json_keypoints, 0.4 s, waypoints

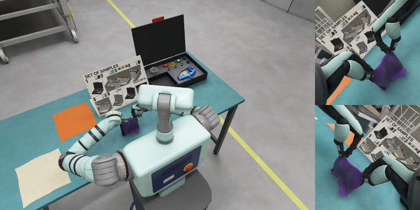R 427 -58 119, -3 19 -98, 98 22 1, 0, tips 14 35 104, 18 47 105, 4 46 105. L 428 27 122, -4 -19 -98, -97 26 -1, 0, tips 11 -30 106, 17 -42 105, 3 -43 106. Base. Camera -369 263 1180, 57 -34 -75, -52 -85 0
{"right": {"points": [430.7, -80.8, 236.8, 417.2, -60.3, 118.9, 436.7, -55.9, 119.1], "thumb": [14.0, 34.5, 103.6], "index": [17.8, 47.0, 105.1], "middle": [4.2, 46.1, 104.6]}, "left": {"points": [432.1, 50.4, 239.7, 418.1, 30.0, 121.9, 437.5, 24.9, 122.2], "thumb": [11.0, -29.8, 105.5], "index": [16.6, -41.8, 105.3], "middle": [3.3, -43.0, 106.3]}, "base": [0.0, 0.0, 0.000]}

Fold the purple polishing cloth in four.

{"right": {"points": [461.7, -81.2, 213.7, 448.5, -60.3, 95.8, 468.0, -56.0, 96.1], "thumb": [13.8, 44.2, 99.8], "index": [17.6, 39.1, 102.1], "middle": [3.7, 42.2, 103.0]}, "left": {"points": [463.3, 51.1, 216.7, 449.5, 30.8, 98.8, 468.8, 25.7, 99.1], "thumb": [14.0, -46.8, 99.5], "index": [16.4, -33.4, 101.9], "middle": [3.7, -37.7, 103.9]}, "base": [0.0, -0.3, 0.000]}
